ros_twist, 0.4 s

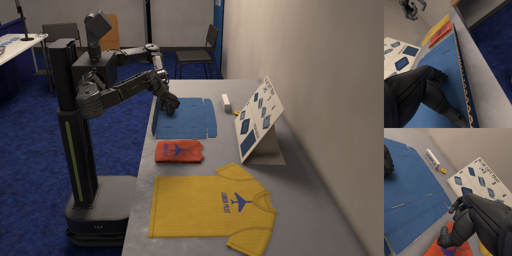R 436 -254 151, 0 0 -100, 94 34 0, 20, tips 13 17 90, 14 62 91, 5 37 63, -8 34 56, -18 33 50. L 399 42 13, 2 -1 -100, -38 93 -2, 81, tips 13 11 103, 18 -89 104, 0 -90 105, -11 -90 102, -24 -88 86. Base. Camera 495 -1691 808, 3 89 -46, 100 -3 1

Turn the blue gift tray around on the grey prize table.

right_twist: {linear: {x: 0.000, y: 0.000, z: 0.000}, angular: {x: 0.00, y: 0.00, z: 0.00}}
right_gripper: {position: 0.020}
right_thumb: {thumb_x: 0.000, thumb_y: 0.000, thumb_z: 0.000}
right_index: {index_x: 0.000, index_y: 0.000, index_z: 0.000}
right_middle: {middle_x: 0.000, middle_y: 0.000, middle_z: 0.000}
right_ring: {ring_x: 0.000, ring_y: 0.000, ring_z: 0.000}
right_little: {little_x: 0.000, little_y: 0.000, little_z: 0.000}
left_twist: {linear: {x: -0.055, y: -0.011, z: 0.000}, angular: {x: -0.01, y: -0.01, z: 0.43}}
left_gripper: {position: 0.073}
left_thumb: {thumb_x: 0.000, thumb_y: 0.000, thumb_z: 0.000}
left_index: {index_x: 0.000, index_y: 0.000, index_z: 0.000}
left_middle: {middle_x: 0.006, middle_y: 0.004, middle_z: 0.000}
left_ring: {ring_x: 0.000, ring_y: 0.000, ring_z: 0.000}
left_little: {little_x: 0.000, little_y: 0.000, little_z: 0.000}
cmd_vel: {linear: {x: 0.000, y: 0.000}, angular: {z: 0.000}}
